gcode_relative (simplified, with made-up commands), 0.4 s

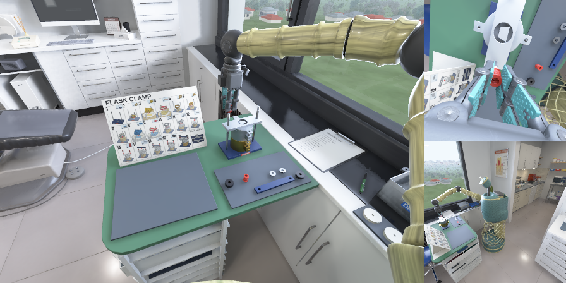R 827 -142 260, 0 0 -100, -96 -27 0, 15. Base. Head -5 40. Camera 135 -8 656, 76 -7 -64, -9 -100 0

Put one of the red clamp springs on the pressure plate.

G91 G1 X-0.8 Y0.9 Z-3.4 A0.0 B0.0 C0.0 S9.6
